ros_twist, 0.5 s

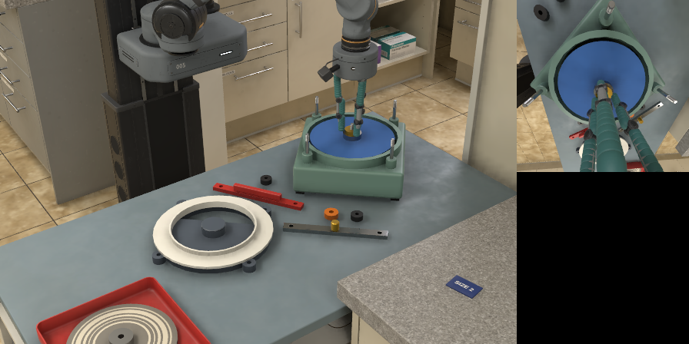R 515 231 123, 0 -1 -100, 69 72 -1, 33. Base. Camera 1741 -799 993, -72 45 -53, 55 84 -3

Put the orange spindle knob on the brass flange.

twist: {linear: {x: 0.000, y: 0.000, z: 0.000}, angular: {x: 0.00, y: 0.00, z: 0.00}}
gripper: {position: 0.046}
cmd_vel: {linear: {x: 0.000, y: 0.000}, angular: {z: 0.000}}
